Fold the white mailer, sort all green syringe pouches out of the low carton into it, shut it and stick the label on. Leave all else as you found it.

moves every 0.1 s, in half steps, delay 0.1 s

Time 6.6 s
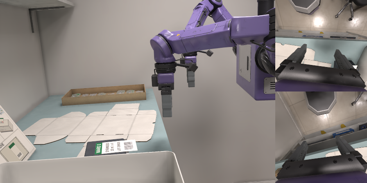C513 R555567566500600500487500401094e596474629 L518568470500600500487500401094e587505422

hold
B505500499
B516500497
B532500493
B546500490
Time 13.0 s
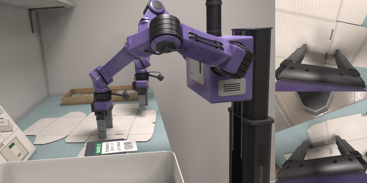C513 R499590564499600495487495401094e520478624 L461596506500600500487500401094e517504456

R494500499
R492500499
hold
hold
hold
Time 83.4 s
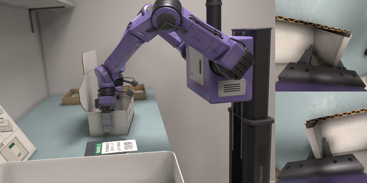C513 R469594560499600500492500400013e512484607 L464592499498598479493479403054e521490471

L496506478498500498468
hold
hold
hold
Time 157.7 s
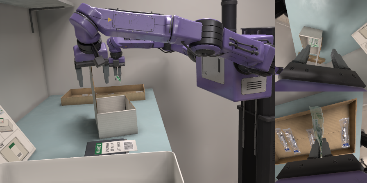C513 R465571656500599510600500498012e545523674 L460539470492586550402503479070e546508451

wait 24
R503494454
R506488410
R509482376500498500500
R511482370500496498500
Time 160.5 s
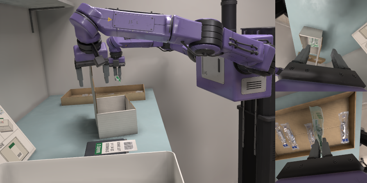C513 R465569646500599510600501498012e543521673 L460539471492586550402503479070e546508451

R511482370500494498500
R509482372498494500500
R509482372498494500500e457452453
R509482372498494500500e455456447
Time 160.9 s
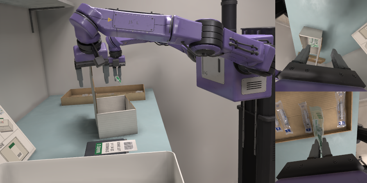C513 R467566623500599511600500502012e536512667 L460539470492586550402503479070e546508451

R511484370498494500500
R509482370498492500500
R509482370498492500500
R509482372498492500500e458460421
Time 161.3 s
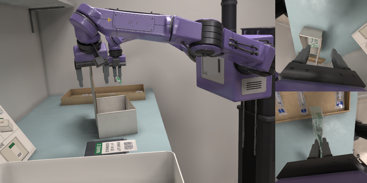C513 R469563600499599511600500506012e528503656 L460539470492586550402503479070e546508451

R509482372498494500500e460468419
R509482370498494500500e462472415
R509482370498494500500e464474407
R509482370498492500500e470476403
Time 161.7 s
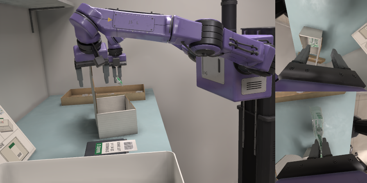C513 R470560577499599510600500510012e521496641 L460539470492586550402503479070e546508451

R509484370e475482401
R509484370498494500500e479488397
R509490370498494500500e481496393
R507498372498492500500e485504392
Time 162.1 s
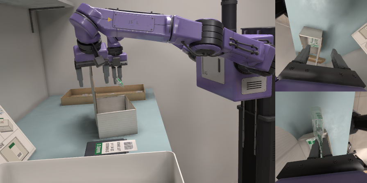C513 R472557554499600510599500514012e516492622 L460539470492586550402503479070e546508451

R505518376498492500500e485520396
R503542388498492500500
R500576416496492502500
R497602446496492502500
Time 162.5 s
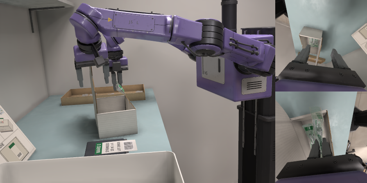C513 R473561532499600510598499518012e513495603 L460539470492586550402503479070e546508451

R499618474
R498616490e478552487
R498598498e480548493
R498576500e486538498
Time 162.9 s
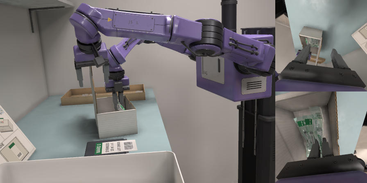C513 R473582527498600508598500521012e509504596 L460539470492586550402503479070e546508451

R500544500e492522498
R500520502500500500516
hold
R500498502
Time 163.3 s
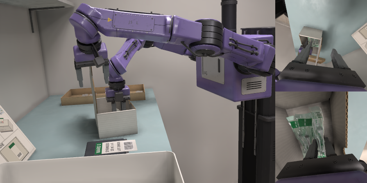C513 R473589527498600508598500521028e507509595 L460539470492586550402503479070e546508451

hold
hold
hold
hold
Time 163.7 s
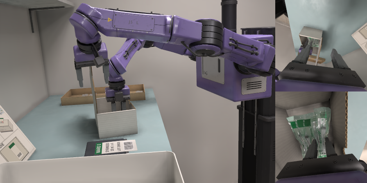C513 R473589527498600508598500521028e507509596 L460539470492586550402504479070e546508451

R500500500
hold
R500480498
R502438494498500500500
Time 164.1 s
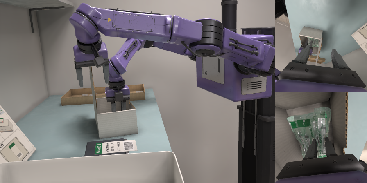C513 R473589527498600508598500521028e507509596 L460539470492586550402503479070e546508451

R500396494492500500500
R498374502488500498500e515452534
R492372516484500498500e513458550
R483380534482500496500
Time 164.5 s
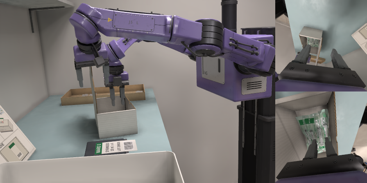C513 R473571527499600503598500521028e510502598 L460539470492586550402503479070e546508451

R473390551480500495500
R468400565482500496500
R464406575482500498500
R462410581482498498500e512492572
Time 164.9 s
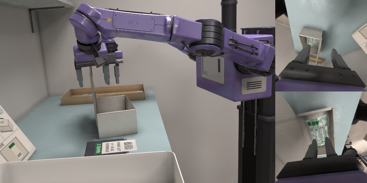C513 R468552536501600491598501521028e512496610 L460539470492586550402504479070e546508451

R456416583482498498540e510502566
R448428587482500496540
R438450588480500495531
R424478586480500495500
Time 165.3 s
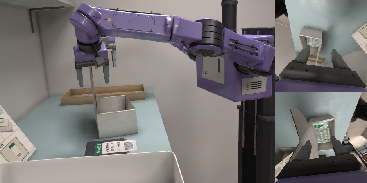C513 R459537552503598480598501521068e514495623 L460539470492586550402503479070e546508451

R414506582482500498500
R408532578
R422540562496500500500
R453528535
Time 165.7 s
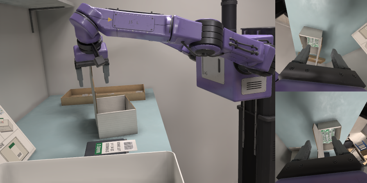C513 R444538567505595470598502521071e512501627 L460539470492586550402503479070e546508451

hold
hold
hold
R500500500
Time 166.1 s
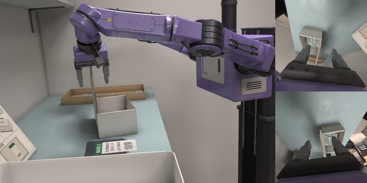C513 R440540569505595470598502522071e510503625 L460539470492586550402503479070e546508451

hold
R500510498500500500460 L498510506500500500460
R500528490500500498500 L498528518500500502500
R500546486e490522502 L497546528500500504500
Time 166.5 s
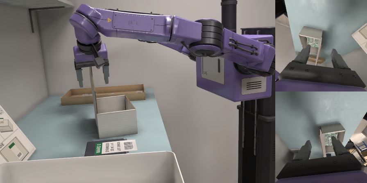C513 R440541569505595470598502521053e510504625 L460540471492586550402503479070e546508451

R498556482500500496500 L495554534498500506500
R498550486 L495548528
R500530492 L498528518500500504500
hold
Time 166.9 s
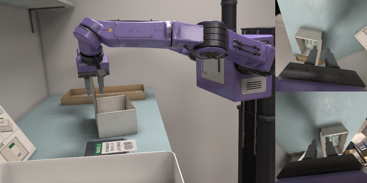C513 R440551566507595470598500522031e509507625 L459549476490587549402501479030e548510448

hold
R502498500500500500476 L500498500500500500476
L500500500
R498500500
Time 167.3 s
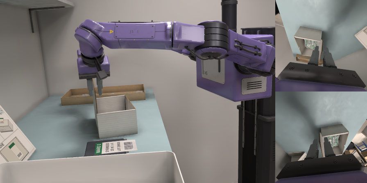C513 R440551566506595470598500521007e509508625 L459549477489586549402500479005e549510447

R498500500500500500497
R500500500
R500500500500500500504
R504500500500508500500 L504502500500494500500
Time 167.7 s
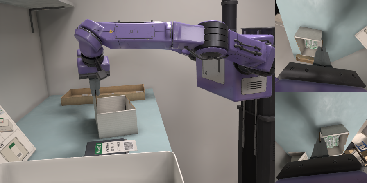C513 R440551566507595470598500521002e508508625 L459549477489586549402500479003e549510447

R512500500500522500500 L512502502500478500500
R520500503500536500500 L522502507500464500500
R524500501500542500500 L526500509500456500500
R526500501500544500500 L528500513500456500500
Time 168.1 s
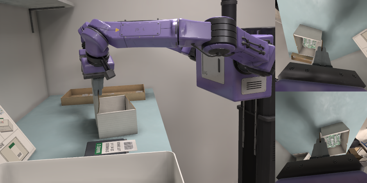C513 R442551567502595470600500507003e510506628 L461550477482586547406500465003e553508443

R524500499500544500500e523484539 L526500515500456500500
R524500497500544500500e521484533 L524500517500456500500
R524500495500544500500e519484527 L524500519502456500500e541476481
R522500493498544500500 L522498519502456500500e536474489
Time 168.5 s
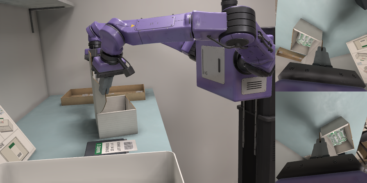C513 R447551566493595470598500479003e514503636 L466550480470586540420500440003e563502437

R522500491500544500500 L519498521502456500500e532470497
R522500489500544500500 L517498522500456498500e526464507
R522500489500544500500 L517498522500456498500
R520500487498544500500 L515500524500456500500
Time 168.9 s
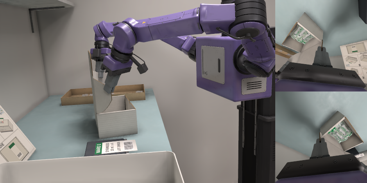C513 R451551565485595473588501453003e518499639 L470550483460586531439500421003e569497435

R520498487500544500500 L515500526500456500500
R518498484500544500500 L513500528500456500500
R518500482500544500500 L511498528500456500500
R516500482500544500500 L507498528500456500500e501450552
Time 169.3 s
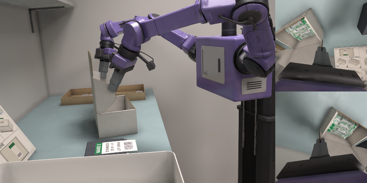C513 R454551562478595478572501430003e521494638 L472550488453586518464500407003e572488440

R517500480500544500500 L507498528500456500500
R517500480500544502500 L505500528500456500500
R517502478498544504500e513470472 L507502528500456504500
R519506480496542508500 L509506530500458510500
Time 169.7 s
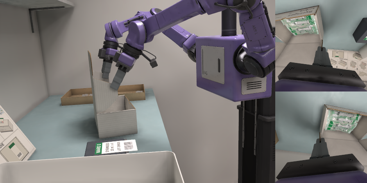C513 R457551559472595485550501413003e523487633 L473550493450586505491500400003e572479451

R519508480494540512500 L511508530500460514500
R520510483494538516500 L511510528500462516500
R520512485494534518500 L511512526499466520500
R520516491493526522500 L511516520497474524500e521468607
